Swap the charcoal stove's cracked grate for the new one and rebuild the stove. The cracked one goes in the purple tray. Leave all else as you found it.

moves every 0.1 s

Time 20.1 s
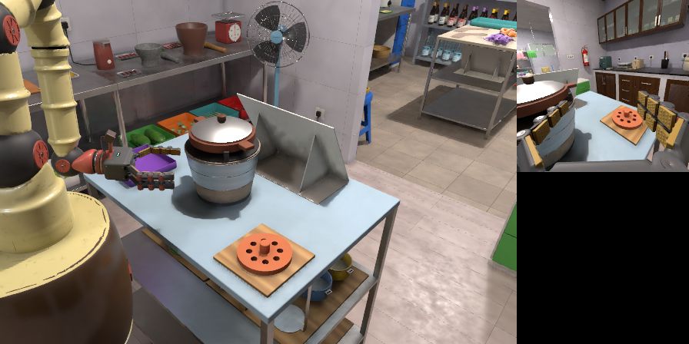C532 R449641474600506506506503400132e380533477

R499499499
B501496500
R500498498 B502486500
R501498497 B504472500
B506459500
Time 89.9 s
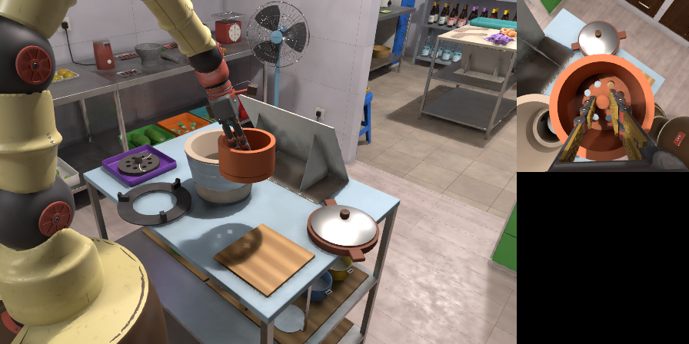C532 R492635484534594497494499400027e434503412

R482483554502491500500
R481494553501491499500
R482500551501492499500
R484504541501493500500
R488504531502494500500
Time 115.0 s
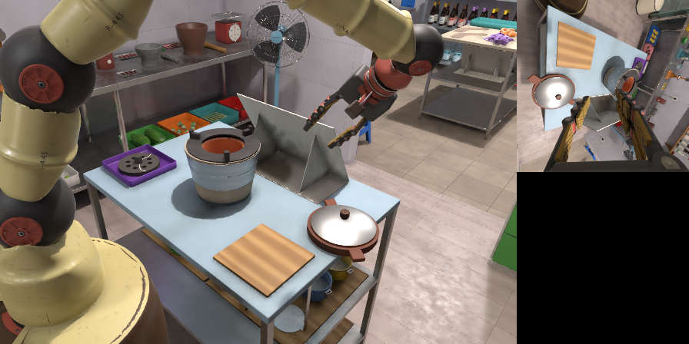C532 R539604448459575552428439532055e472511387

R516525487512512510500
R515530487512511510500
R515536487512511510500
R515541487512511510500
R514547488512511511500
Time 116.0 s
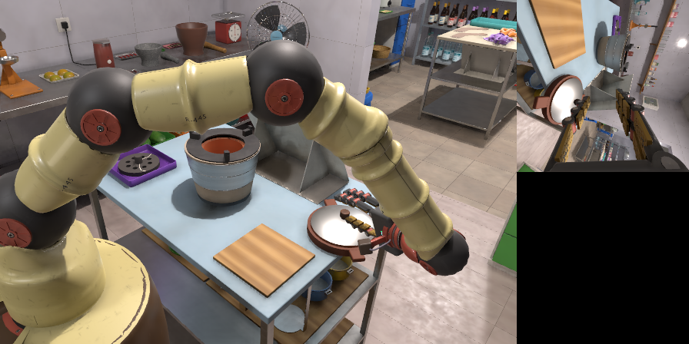C532 R557650436465530589470407520055e507550373

R512553490511511509500
R512553490511511510500
R513552490510510510500
R513553490510510509500
R513552490510510509500
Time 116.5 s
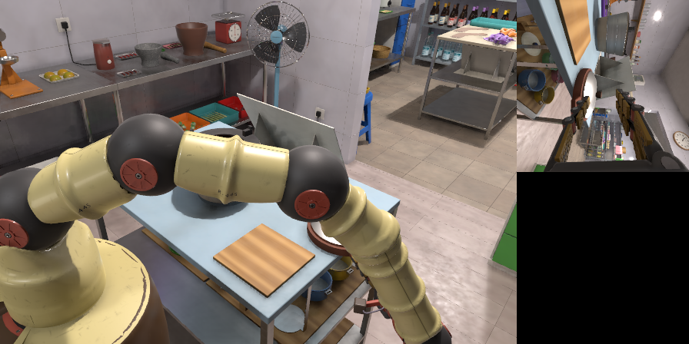C532 R565678431477507597490401505055e518584366

R512551490510510509500
R510541492508509507500
R507530495506507505500
R504514498
R499505500501502501500
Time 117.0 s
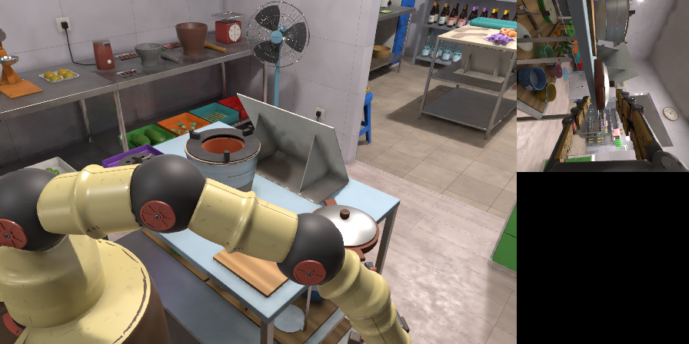C532 R570695428487494599501400494055e519612362

hold
hold
R499498500
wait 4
R498498502
hold
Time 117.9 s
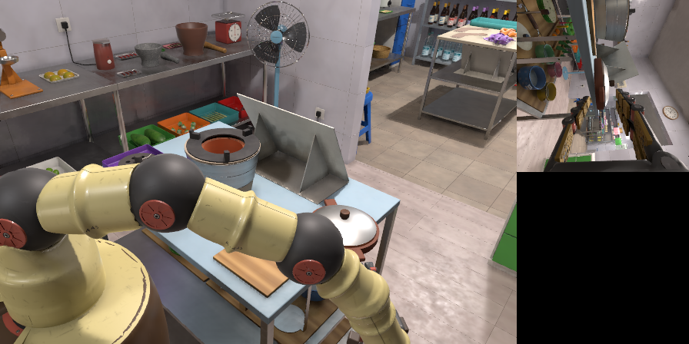C532 R570695428488494599501400494055e519611363

R498497501
hold
hold
R500498510
R501498521
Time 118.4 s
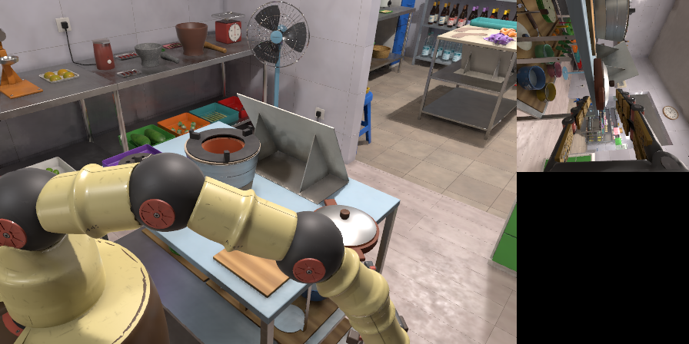C532 R570695429488494599501400494055e519611364

R501498528
R500498529
R498498528
R497498526
R497497525
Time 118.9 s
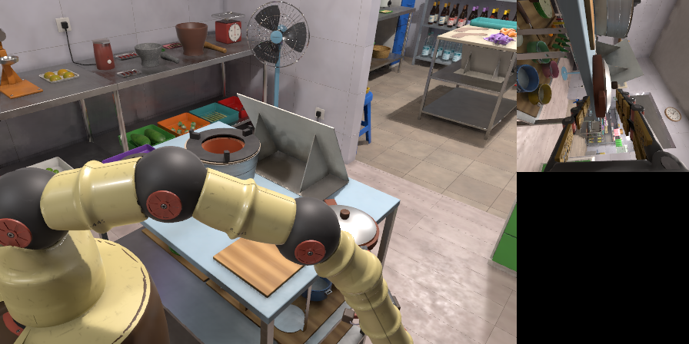C532 R569695444488494599501400494055e519611373

R497497525
R497498524
R497498520
R498498512
R498497504
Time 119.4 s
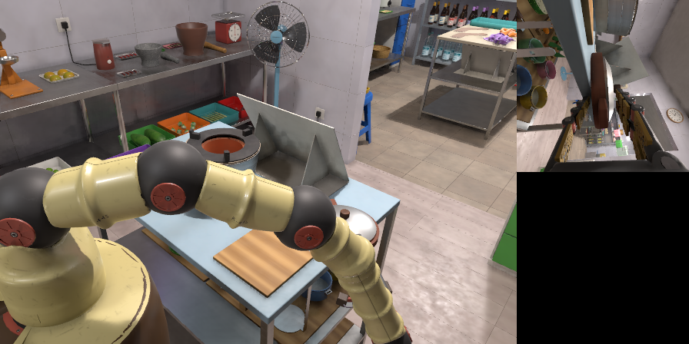C532 R568695455488494599501400494055e519610380

hold
hold
R499498500500500500460
R499497500500500500460
R499497500500500500460
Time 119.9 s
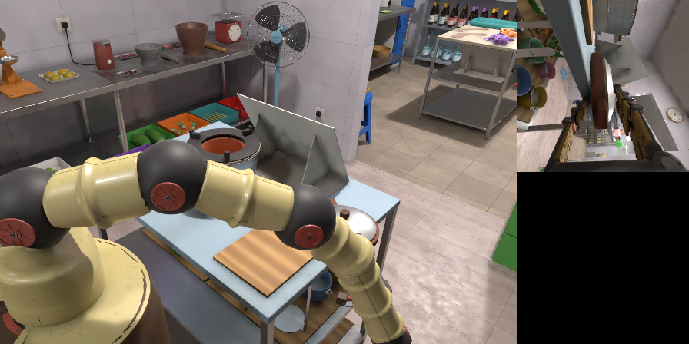C532 R568695455488494599501400494055e519610380

hold
hold
R499498500500500499460
R499498500500500499460
R499496500500500500460
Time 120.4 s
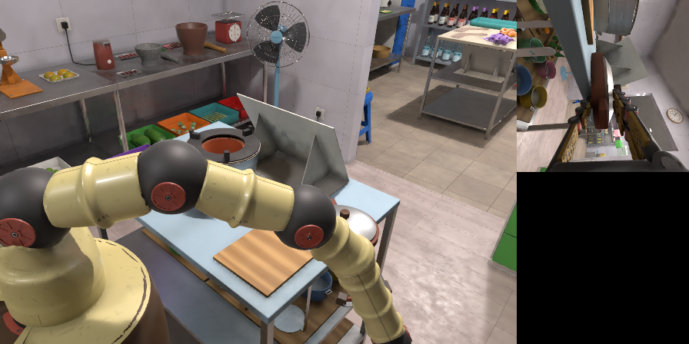C532 R568695455488495599501400495041e519610380

R499496500500500500460
R499495500
R499487500503500500500
R498476500506500500500
R497469500511500501500
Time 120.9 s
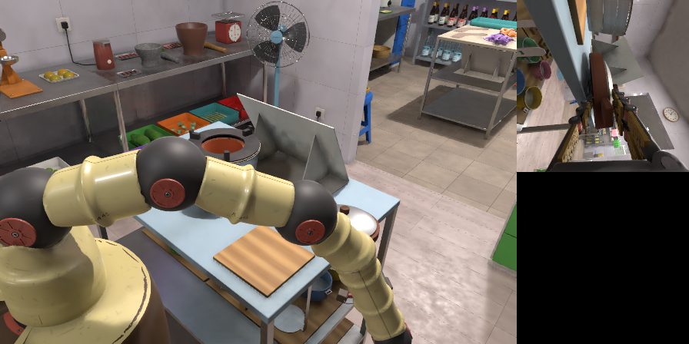C532 R568689455488490599501400490039e519608380

R493464501515499501500
R482459505513496501500
R471450509507494500500
R464447511504494500500
R463447511504493500500
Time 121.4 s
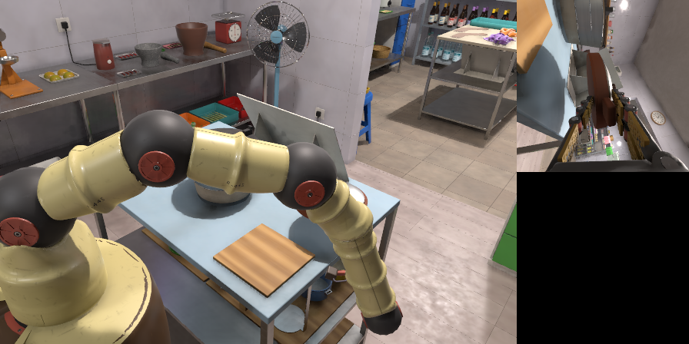C532 R556668458482481597504402482039e517592383

R464450511505492500500
R466450511505492500500
R465451512505493500500
R463452513504493501500
R461454517504492501500
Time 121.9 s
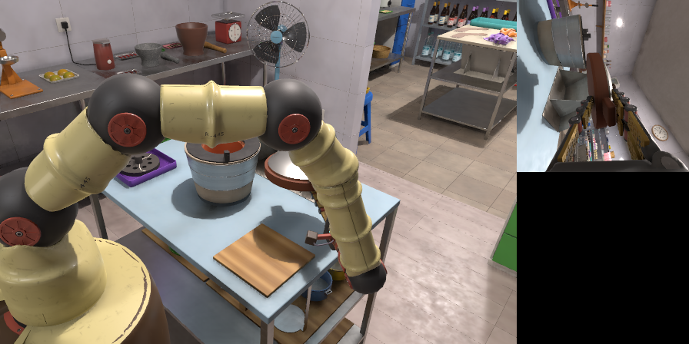C532 R538645463471481594506402482039e510567388

R460457522505491501500
R459463527505490501500
R459470532504490501500
R460478537504489501500
R461485541504489501500
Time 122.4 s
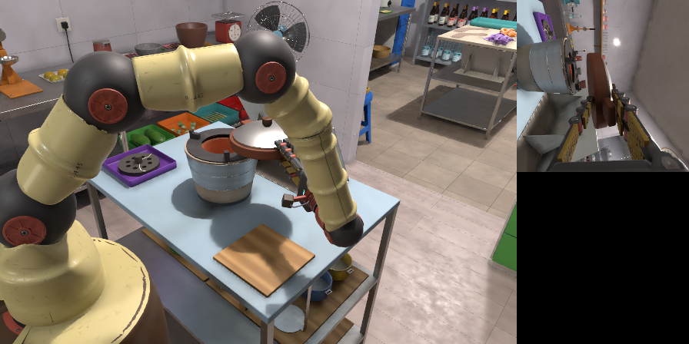C532 R517631479455480587509402483039e500553399

R462493545504489501500
R465498547503490502500
R467505547503490502500
R470508546503491502500
R475508538503493502500
